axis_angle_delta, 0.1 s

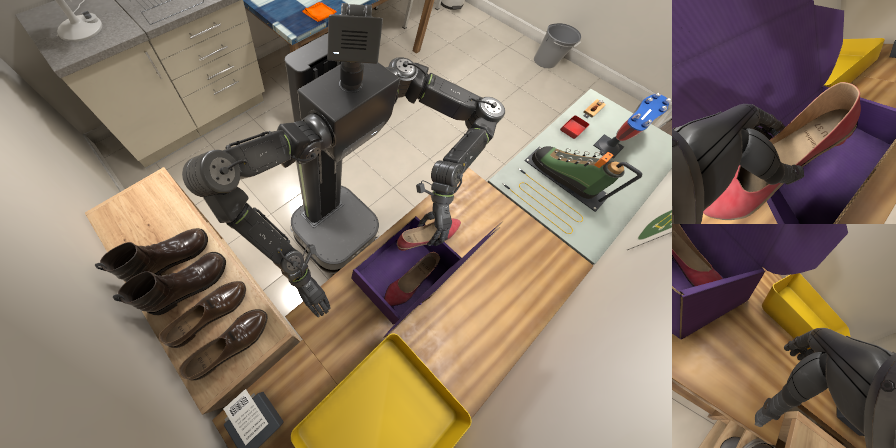R 394 -437 132, 0 0 -100, 100 0 0, 81, tips 13 -10 103, 18 89 104, 3 90 105, -11 90 102, -24 88 86. L 485 -54 206, -12 -35 -93, -95 32 0, 53, tips 13 -11 105, 17 -76 107, 3 -77 105, -11 -79 102, -23 -78 90. Base. Camera 576 -540 1086, -31 30 -90, 67 75 2

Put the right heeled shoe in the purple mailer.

right position: 0.0 0.0 0.0; rotation: 0.95 -0.26 0.16 0.1
left position: -0.8 -6.8 -1.0; rotation: -0.03 -0.01 1.00 13.5; gripper: 3.8; thumb: -0.1 -2.4 -0.5; index: 0.0 0.7 0.1; middle: 0.0 1.1 -0.1; ring: 0.1 0.6 0.0
base: 0.0 0.0 0.0
